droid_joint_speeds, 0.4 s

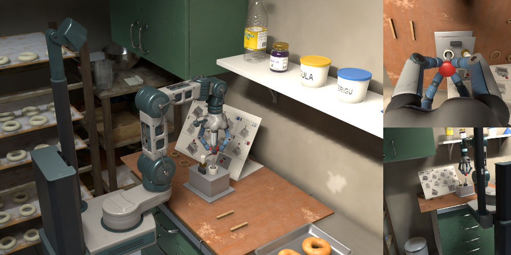R joints -9 3 -9 109 3 81 -48, 506 46 228, 0 -1 -100, 63 77 -1, 34, tips 0 -27 156, 26 0 157, 0 26 156, -26 0 157. Torso joints 595. Base. Camera -459 -1307 1117, 48 76 -43, 85 -53 0

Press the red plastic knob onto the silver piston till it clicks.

[-0.01, 0.02, -0.01, 0.08, -0.07, -0.08, 0.06, 0.88, 0.000, 0.000, 0.000, 0.000, 0.000, 0.000, 0.000, 0.000, 0.000, 0.000, 0.000, 0.000, 0.000, 0.000, 0.000, 0.000]
